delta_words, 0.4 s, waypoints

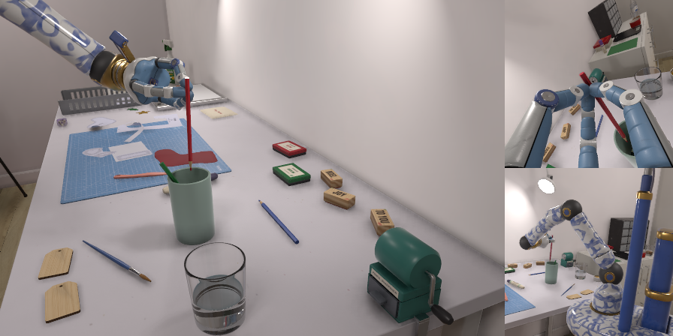R -123 132 667, 74 8 -66, -39 85 -34, 0, tips 0 -7 146, 8 4 146, -7 2 146. Camera 406, -2 39 92, 100 4 0

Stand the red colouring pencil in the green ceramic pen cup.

R left 2 down 62 away 8 tipaway 0t500508496i489494493m512495492
